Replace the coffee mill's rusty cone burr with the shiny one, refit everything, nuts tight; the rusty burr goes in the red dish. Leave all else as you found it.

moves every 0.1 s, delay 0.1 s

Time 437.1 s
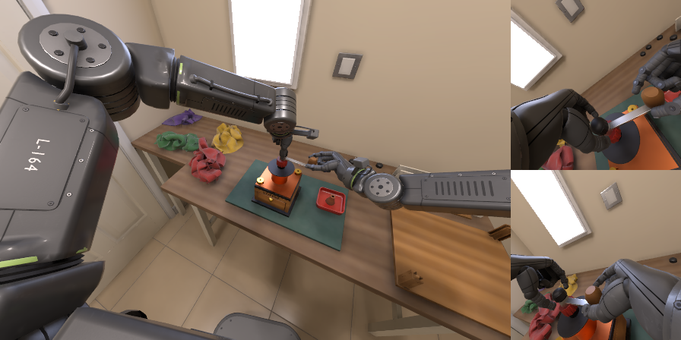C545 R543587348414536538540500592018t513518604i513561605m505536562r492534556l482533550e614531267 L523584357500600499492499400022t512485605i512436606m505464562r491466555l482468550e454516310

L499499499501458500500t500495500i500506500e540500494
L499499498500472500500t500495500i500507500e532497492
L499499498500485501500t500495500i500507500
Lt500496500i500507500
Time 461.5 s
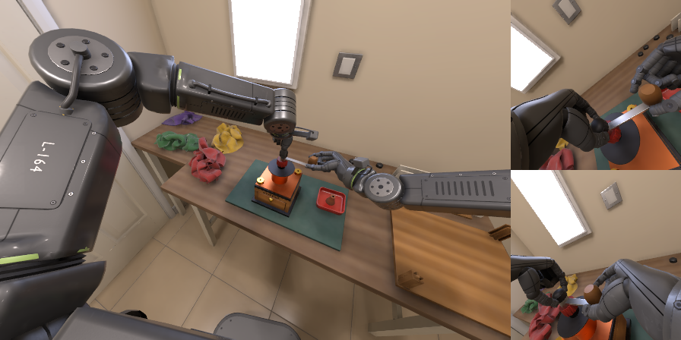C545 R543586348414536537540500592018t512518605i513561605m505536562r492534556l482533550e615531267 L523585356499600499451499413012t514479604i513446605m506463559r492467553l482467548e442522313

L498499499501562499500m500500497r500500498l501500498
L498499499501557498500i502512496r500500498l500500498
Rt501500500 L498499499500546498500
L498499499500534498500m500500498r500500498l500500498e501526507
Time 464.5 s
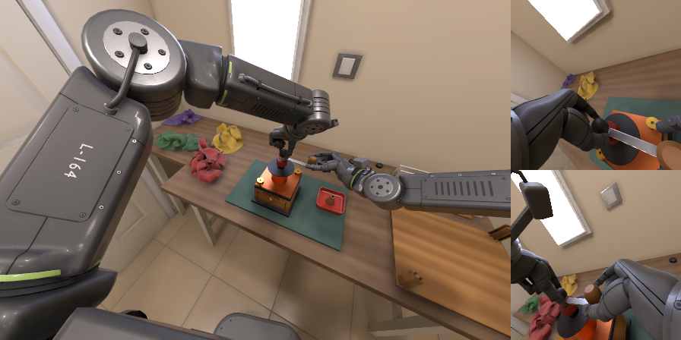C545 R543587348414536538540500592018t512518605i513561605m505536562r492534556l482533550e614531267 L523585357500600500540500408013t513480605i513445606m506463562r492467556l482467550e465516309

L499499498500529500500t501486496i502511496m500500497r500500497
L499499498500543500500l501500498e460505508
L499499498500554499500t500488497i502513496m500500497r500500498l501500498
L498499498500561499500r500500498
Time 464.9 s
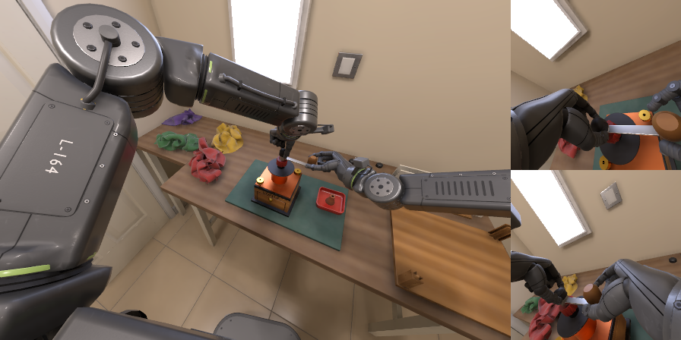C545 R543586348414536537540500592018t512518605i513561605m505536562r492534556l482533550e614531267 L523585357499600500497500400011t513477604i513445605m506463559r492467553l483467547e453516311

L498499498500565499500m500500497r500500498l500500498
L498499497500566499500
L498499498500564499500m500500497r500500498l500500498
Rt501500500 L498499499500560499500
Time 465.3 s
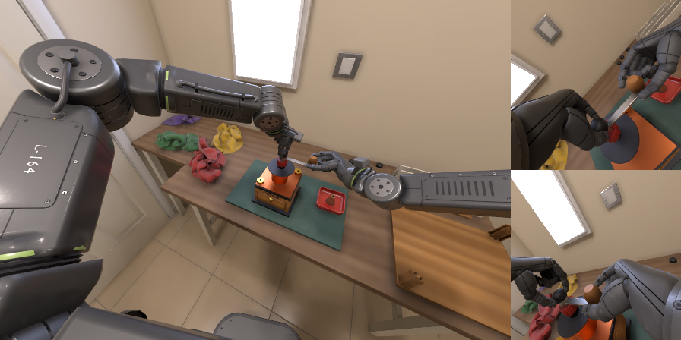C545 R543586348415536537540500592018t512518605i513561605m505536562r492534556l482533550e615531267 L523585356499600499428499430011t513478604i513445605m506463556r492467551l482467545e437526314

L498499500500552498500m500500498r500500498l500499498e489539510
L499499499500541498500
L499499499500527498500t500494499i501507499
L499499498500513499500t499500500i500501500m500500501r500500501l500501501
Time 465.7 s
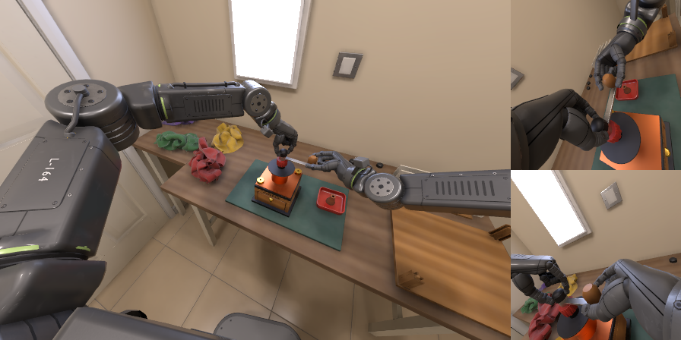C545 R543586348415536538540500592018t513518605i513561605m505536562r492534556l482533550e615531267 L523585356500600500403500475011t513478604i512445605m506463554r492467549l482466544e435536316

Rt499500500 L499499498500499500500t500501500i500499500
L499499499500486500500t500502500i500499500
L500499499500471500500t500502500i500498500
L500500499500455500500t500503500i500498500
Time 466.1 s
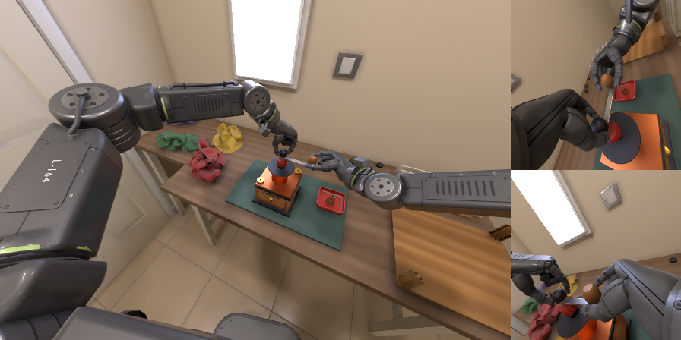C545 R543586348415536538540500592018t513518605i513561605m505536562r492534556l482533550e615531267 L523585356500600500407500464015t513480604i512443606m506463555r492467550l482467545e434534316

L501499499500442500500t499505500i500494500m500500503r500500502l500500501e521452487
L501499500500435500500t499504500m500500505r500500503l500500503
L500498500501431500500m499500505
L500498502501430500500m499500504l501501502
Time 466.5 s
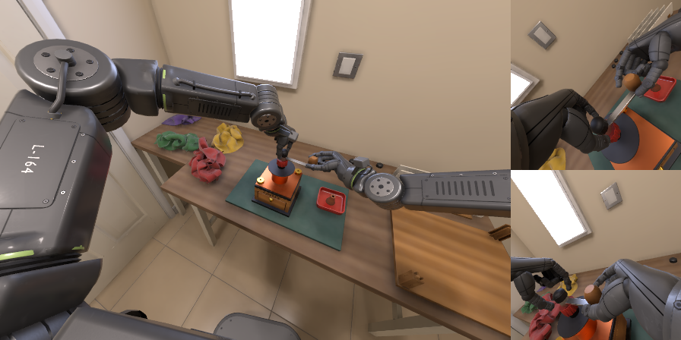C545 R543586348414536538540500592018t512518605i513561605m505536562r492534556l482533550e615531267 L523585356500600498453498412022t513484604i512437606m506463559r492467552l482467547e443519312

L499498501502433500500m500500503r500500502l500500501
L499499501501439500500m500500502l500500501
L499499499501450500500t500495500i500506500r500499502l500500502e546499495
L499500498500465501500e537497493
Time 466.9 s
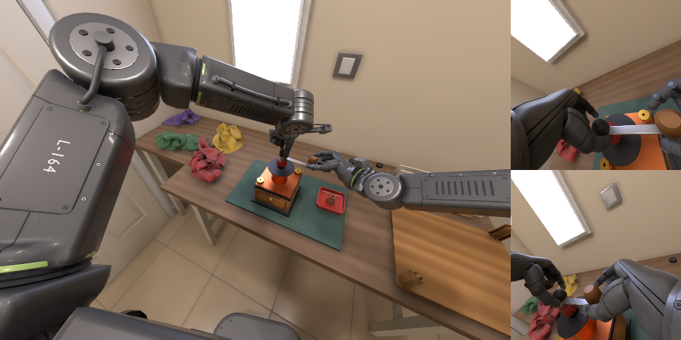C545 R543586348414536538540500592018t512518605i513561605m505536562r492534556l482533550e614531267 L523585357501600500524499403021t513484604i512438606m505464562r492467554l482468549e459517310

L499499498500479501500t500495500i500507499
Lt500496500i500507500
Lt500501500i500506500
Lt500499500i500501500
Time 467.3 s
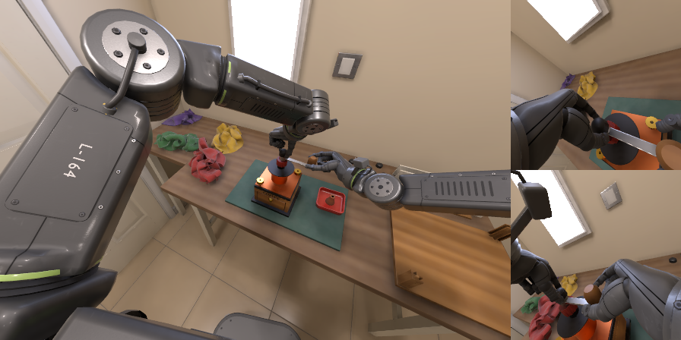C545 R543587348414536538540500592018t512518605i513561605m505536562r492534556l482533550e614531267 L523585357500600500542500409014t512480605i512445606m505464562r492466555l482468550e465516309

L499500499500506500500t501494499i501504498e498498499
L499500498500515500500t501488497i501508497m500500498r499500498l500499498
L499500498500529500500t501487497i502511497m500500497l501500498
L499500498500543500500r500500497l501500498e458508510
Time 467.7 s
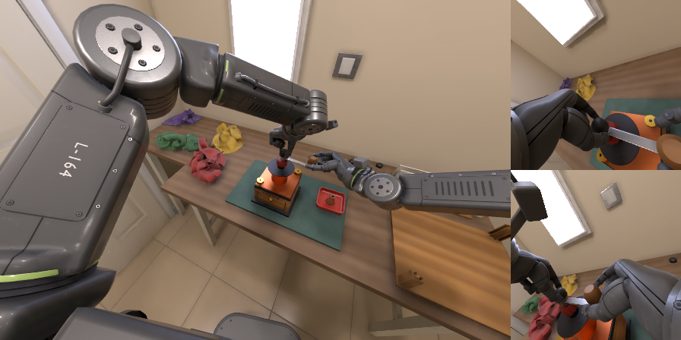C545 R543587348414536538540500592018t512518605i513561605m505536562r492534556l482533550e614531267 L523585357500600500527500404011t513478604i513445605m505463560r491466554l482467548e462515309

L499499498500554499500i502512497m500500497l501500498
L499499498500561499500r500500498
L498499498500565499500m500500497r500500498l500500498e449522509
L498499498500566499500
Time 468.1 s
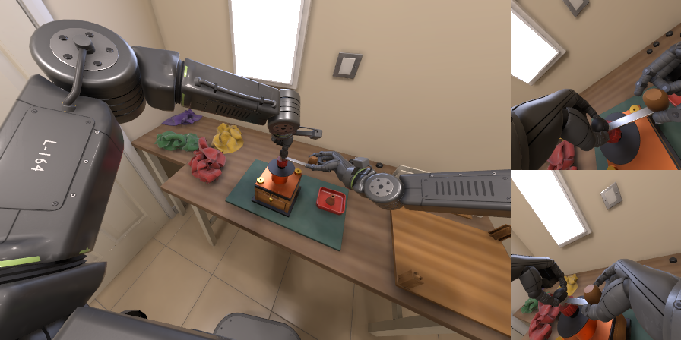C545 R543586348415536537540500592018t512518605i513561605m505536562r492534556l482533550e615531267 L523585356499600499460499408011t514478604i513446605m505463557r492466551l483467546e445520312

L498499498501564499500m500500497r500500498l500500498
L498499499501560498500
L498499499500552498500t499489497m500500498r500499498l500499498
L498499499500541499500
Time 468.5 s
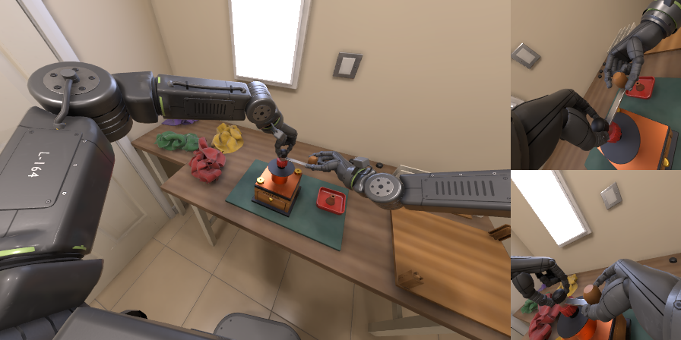C545 R543586348415536538540500592018t512518605i513561605m505536562r492534556l482533550e615531267 L523585356499600500410499457011t514478604i513445605m505463554r492466549l482467544e434532316

L499499498500527499500
Rt500501499 L499499498500514499500i502512496m500499499r500499499l500499499
hold
hold
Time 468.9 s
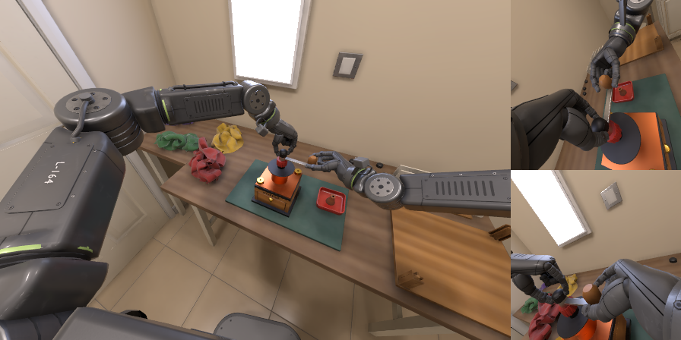C545 R543586348415536538540500592018t512518604i513561605m505536562r492534556l482533550e614531267 L523585356500600500402500480012t513478604i513445605m505462553r492465548l482466543e434538317

hold
Lr499499499l500499500
Rt500501500 Lt499492498i501509497
L500499499t500497499i501503499r500499500l500501500
L500499499500497500500t500501500i500499500r501501501l500501500e503495500
Rt500500501 L500499499500490500500t500501500i500499500
L500499499500479500500t500502500i500498500
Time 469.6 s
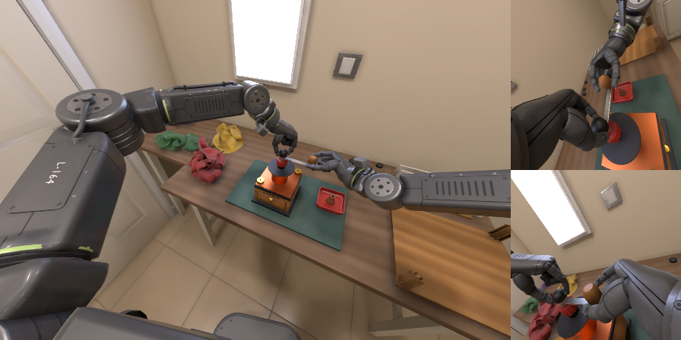C545 R543587348415536537540500592017t513518604i513561605m505536562r492534556l482533550e615531267 L523585356500600500402500478014t513479604i513444605m505462553r492465548l481466543e435537317

L499500499500463501500t500502500i500498500
L500500499500448500500t500505500i500494500m500500501r500500501l501500501e514456488
L500499499500438500500m500501505l501501503
L500498500500432499500m500500505r499501505l501501505
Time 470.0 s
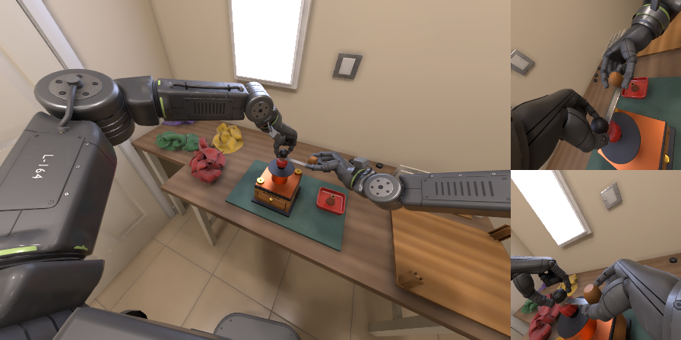C545 R543587348415536538540500592018t512518605i513561605m505536562r492534556l482533550e615531267 L523585356499600499422499437019t513483604i513439605m505462554r492465548l482466543e438524313

L500498501501430500500m500500505r499500504
L500498502501431500500m500500505r499501502l500501503
L500499501502436500500m500501504r500500502
L499499500501444500500t500497500i500503500r500501503l500500502e550498495
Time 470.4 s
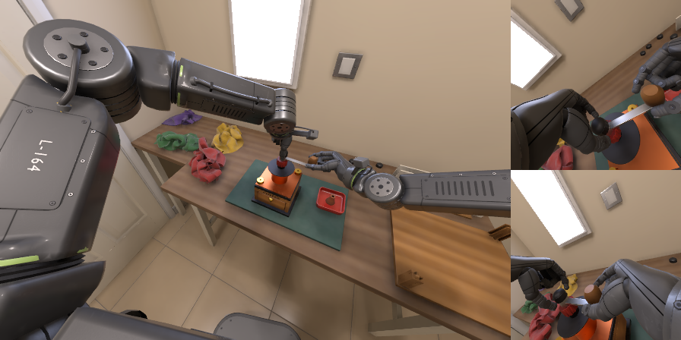C545 R543586348414536538540500592018t512518605i513561605m505536562r492534556l482533550e614531267 L523585357500600499492499400022t513485604i513437605m505463561r491466552l482467548e454517311

L499499498501458501500t500495500i500505500e542498493
L499499498500472501500i500505500r500500502e532496492
L499499498500485501500t500496500i500505500
Lt500496500i500505500
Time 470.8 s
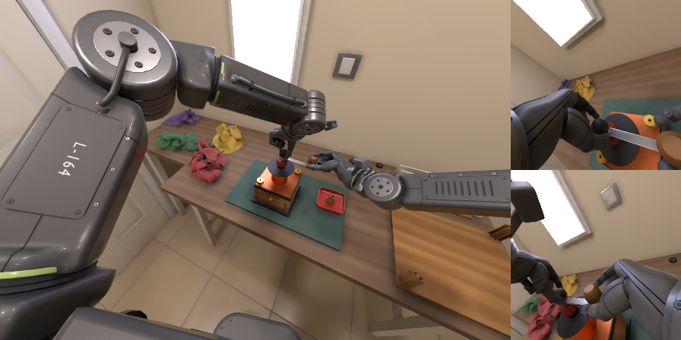C545 R543587348414536538540500592018t512518605i513561605m505536562r492534556l482533550e614531267 L523585357500600500539500408016t513481604i513442605m505464562r492466555l482467550e465515309

Lt500501500i500505500
L498500499500502500500t500501500i500502500
L499500499500510500500t500495499i500504499r500500499
L499500498500521500500t501489498i501508498m500500498r500500498l500500498
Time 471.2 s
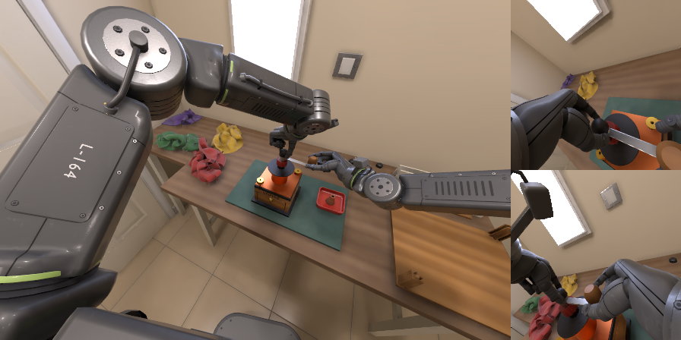C545 R543587348414536538540500592018t512518605i513561605m505536562r492534556l482533550e614531267 L523585357500600500540500408015t513482604i513445606m505464562r492466556l482467550e465515308

L499500498500536500500t501486497i502510497m500500497r500500497l501500498
L499499498500549499500e453509510
L499499498500559499500t500488497i502512496m500500497r500500498l501500498
L498499498500563499500r500500498
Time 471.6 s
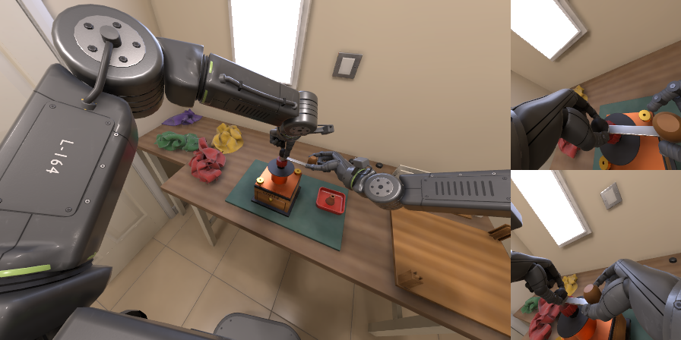C545 R543586348414536538540500592018t513518605i513561605m505536562r492534556l482533550e614531267 L523585357500600500497500400011t514478604i513445605m506464559r492466553l483467548e451517311

L498499498500565500500m500500497r500500498l500500498e452525509
L498499498500566499500r500500498l500500498
L498499498500563499500
Rt500500499 L498499499500557498500t499488497m500500498r500500498l500499498
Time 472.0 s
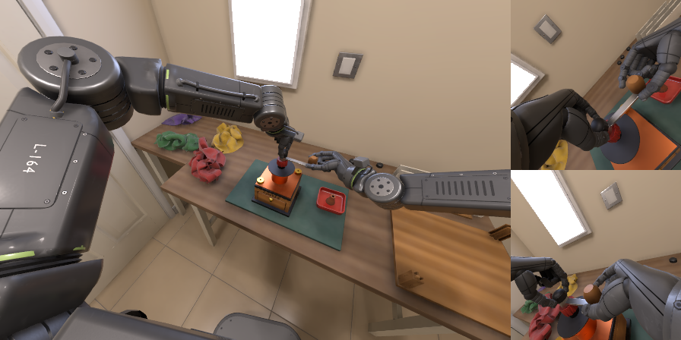C545 R543586348414536538540500592018t513518605i513561605m505536562r492534556l482533550e615531267 L523585356499600499428498430011t514478604i513446605m506464556r492466550l482467545e437527314

L498499500500546498500
L499499499500534498500t499491498i501509498
L499499499500519499500t500497499i501503499m500500501r500500501l500501501
L499499498500506499500t500501500i500499500e501503501
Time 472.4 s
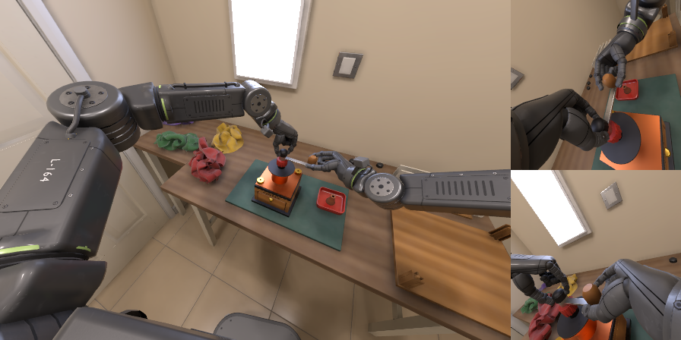C545 R543586348415536538540500592018t513518604i513561605m505536562r492534556l482533550e615531266 L523585356500600500403500475011t514478604i513445605m506464554r492466549l482466544e435538317

L499499498500492500500t500502500i500499500
L500499499500480500500t500502500i500499500
L500499499500463500500t500502500i500498500
L500499500500448500500t500505500i500494500m500500501r500500501l500500501
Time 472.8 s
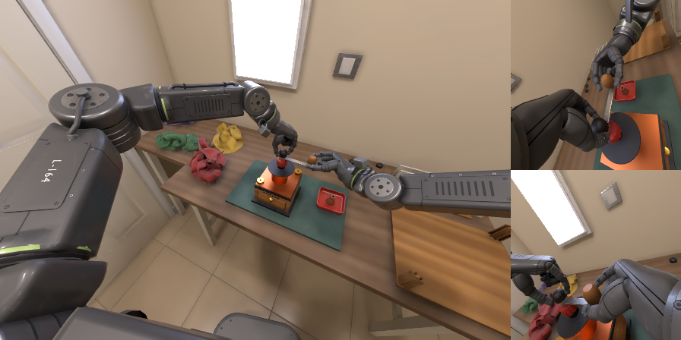C545 R543587348415536538540500592018t513518604i513561605m505536562r492534556l482533550e615531267 L523585356500600500406500465015t514481604i513443605m506463556r492466550l482467545e434533316

L500499499500438500500t499504500m500500504r500500502l500500502e527451486
L500499500500433500500i500496500m500500505l500500503
L500498501501431500500m500500505r500500502
L500498502502430500500r500500502l501500503
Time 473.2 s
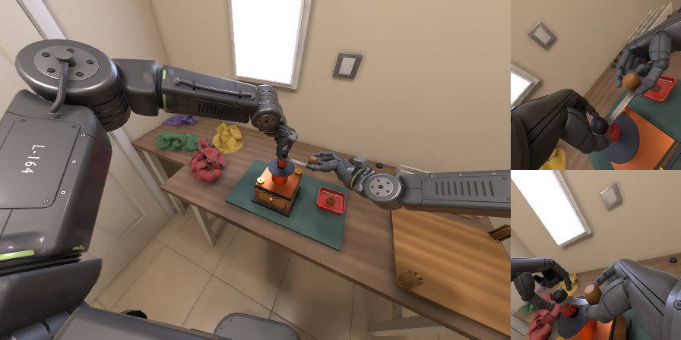C545 R543586348414536538540500592018t513518604i513561605m505536562r492534556l482533550e615531267 L523585356500600498453498412021t513485604i513437606m506464560r492467552l482467547e445518312

L500498501502435500500l501500501
L499499500501443501500t500497500i500503500r500500503l500500502
L499499499501458501500t500495500i500505500l500500501e541500494
L499500498500472501500i500505500e532496492
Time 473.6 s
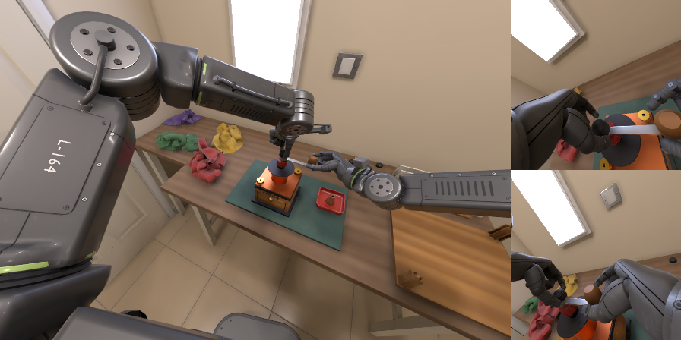C545 R543587348414536538540500592018t513518604i513561605m505536562r492534556l482533550e614531267 L523585357501600500524500403020t513484604i513439606m506464562r492467555l482467550e461517310

Lt500496500i500506500
L498499498500494500500t500501500i500506500
Li500506500
L498499499500501500500t500499500i500503499
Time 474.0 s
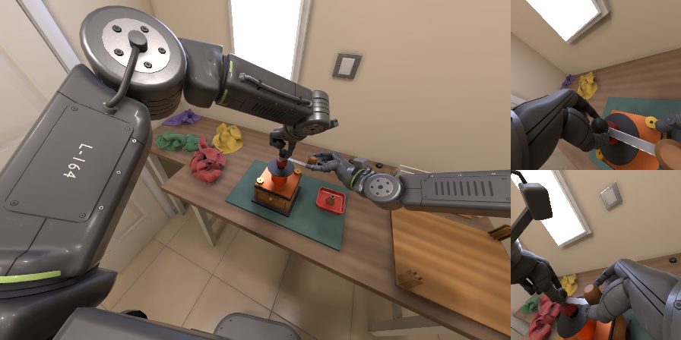C545 R543587348414536538540500592018t513518604i513561605m505536562r492534556l482533550e614531267 L523585357500600500541500409015t513481604i513445606m506464562r492467556l482467550e465515308

L499500499500510500500t501493499i501506498m500500499r500499499l500500499
L500500498500521500500t501488498i502510497m500500497r500500497l500500498
L499500498500537500500t501487497i502511496l501500498e466505508
L499499498500549500500i501512496m500500497l501500498e449518515
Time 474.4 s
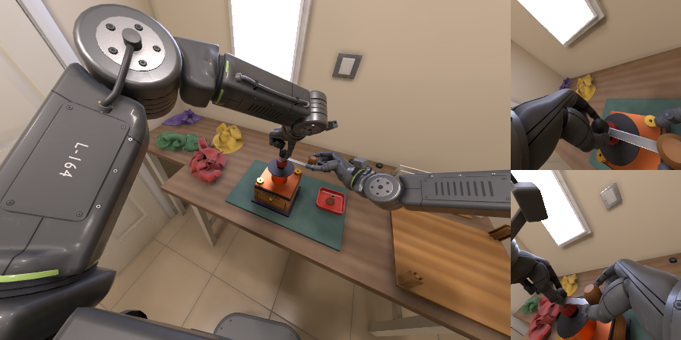C545 R543587348414536537540500592018t513518604i513561605m505536562r492534556l482533550e614531267 L523585357500600500528500404012t513480604i513446605m506463560r492466554l482467549e460515309

L499499498500559499500m500500497r500500498l501500498
L498499498500563499500t500489498r500500498
L498499498500566499500t499489498m500500497r500500498l500500498
L498499498501566499500
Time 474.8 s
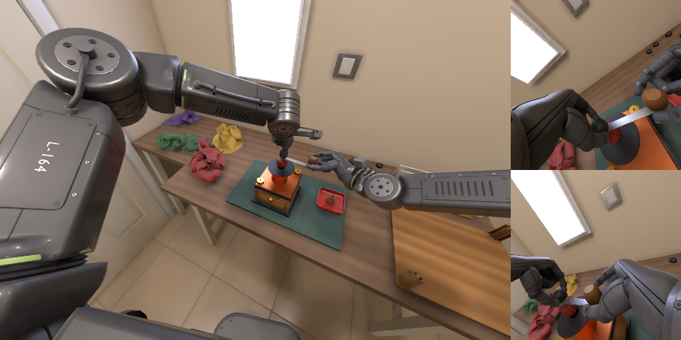C545 R543587348415536537540500592018t513518604i513561605m505536562r492534556l482533550e615531267 L523585356499600499460499408012t514479604i513447605m506463557r492467551l483467546e442523313

Rt500501501 L498499499501562499500m500500498r500500498l500500498
L498499499501557498500
L498499499500546498500i502512496m500499498r500499498l500499498
L498499499499534499500
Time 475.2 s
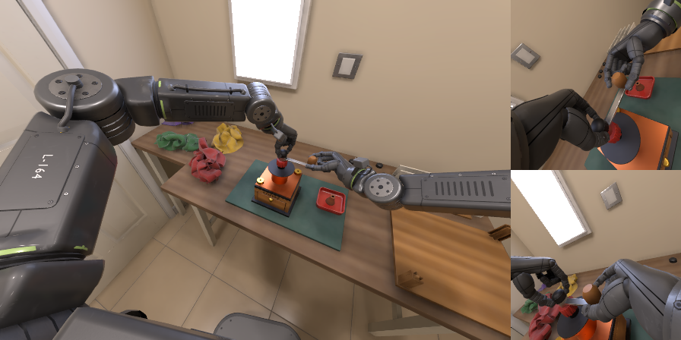C545 R543587348415536538540500592018t513518605i513561605m505536562r492534556l482533550e615531267 L523585356499600500410499457012t514479605i513446605m506463554r492467549l482467544e434536316

L499499499500520499500
Lt498489497r499499499l500499499
hold
Rt500500499
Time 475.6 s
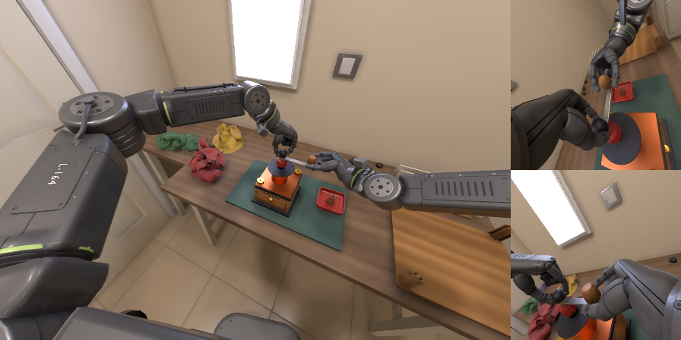C545 R543587348415536538540500592018t513518605i513561605m505536562r492534556l482533550e615531267 L523585356500600500402500480012t513479604i513446605m506462553r492465548l482466543e434540317

hold
Li502513496r500499499l500499500
hold
Lt500494499i501506499
L499499498500499500500t500499500i500499500r500501501l500501500e502497500
L499499498500494500500t500501500e501493499
